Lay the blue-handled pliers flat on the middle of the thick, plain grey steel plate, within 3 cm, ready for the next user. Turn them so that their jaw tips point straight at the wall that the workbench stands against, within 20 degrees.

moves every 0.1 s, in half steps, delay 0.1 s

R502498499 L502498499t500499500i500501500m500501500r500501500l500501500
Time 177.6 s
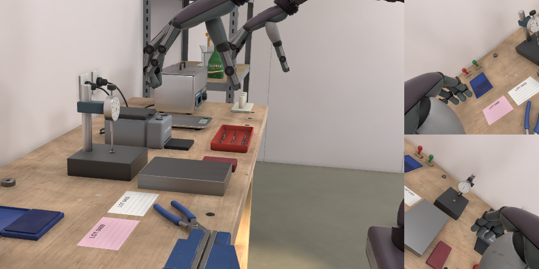C514 R536535562500600500402500517114t515476637i521609641m504609641r487610636l472611618e650496541 L498531460500600500598500482114t515524637i521391641m504391640r487390636l472389618e599496403

L500506504500496500500t500489502i500512500m500512500r500512500l501510503
L499516513500492500500
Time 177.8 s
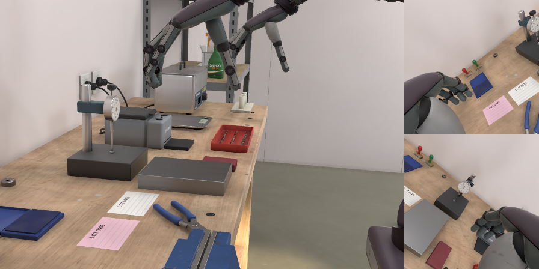C514 R536535562500600500402500517114t515476637i521609641m504609641r487610636l472611618e650496541 L498531460500600500598500483111t515520638i521395641m504395641r487394636l472393620e599496403

L495538529500482500500t500491501i500511500m500512500r500512500l500507501
L489562545501472502500t500495500m500505500r500505500l500504500
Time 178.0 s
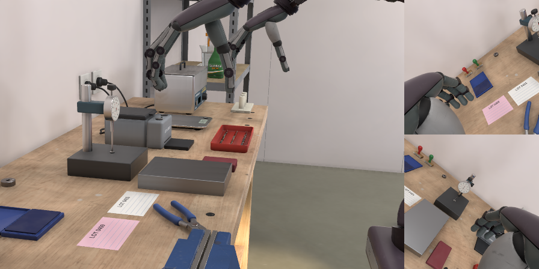C514 R536535562500600500402500517114t515476637i521609641m504609641r487610636l472611618e650496541 L498533462500600500599500486095t515513639i521403641m504403641r487403636l473399621e598496404

L485584557501464502500t500494501i500502500m500501500r500503500l500504500
L482600561500458500500t500484502i500507500m500503500
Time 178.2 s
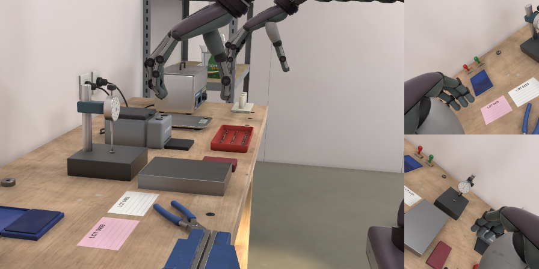C514 R536535562500600500402500517114t515476637i521609641m504609641r487610636l472611618e650496541 L496539466500600500600500496089t515510640i521406641m504405641r488405636l473402621e596496406

L484608560500456500500t500499500i500501500m500501500
L486614556500456500500t500505499
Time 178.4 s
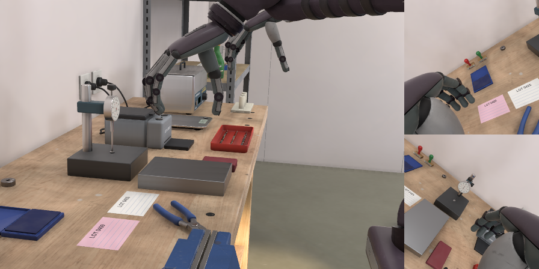C514 R536535562500600500402500517114t515476637i521609641m504609641r487610636l472611618e650496541 L495548471500600500600500508079t515502641i521409641m504407641r488406636l473403621e592496410

L489618550501456502500
L489620543499454503500
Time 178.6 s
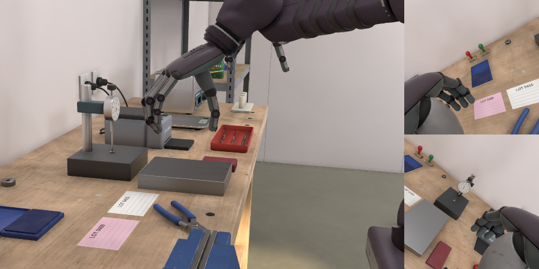C514 R536535562500600500402500517114t515476637i521609641m504609641r487610636l472611618e650496541 L494557476500600500598500520087t515509640i521407641m504407640r488406636l473403621e588496414

L491620534499454503500
L494620528500456500500
